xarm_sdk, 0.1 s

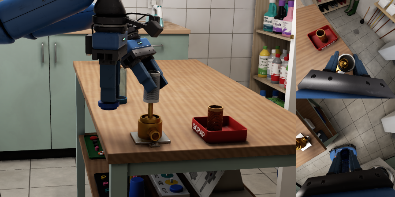R 497 -153 180, 0 0 -100, -4 -100 0, 25. L 563 107 145, 58 -29 -77, -44 -90 0, 43. Base. Camera 669 -1082 408, -10 96 -24, 99 11 3
right.set_servo_cartesian([497.1, -153.2, 180.5, -179.9, 0.0, -2.4])
right.set_gripper_position(225)
left.set_servo_cartesian([563.0, 106.7, 145.2, 179.8, -40.1, -25.9])
left.set_gripper_position(388)
base.move(0.0, 0.0, 0.0)

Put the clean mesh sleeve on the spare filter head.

right.set_servo_cartesian([497.3, -153.1, 180.6, -179.9, 0.0, -2.4])
right.set_gripper_position(126)
left.set_servo_cartesian([562.3, 107.1, 117.9, 179.8, -40.1, -25.9])
left.set_gripper_position(353)
base.move(0.1, -0.1, 0.0)
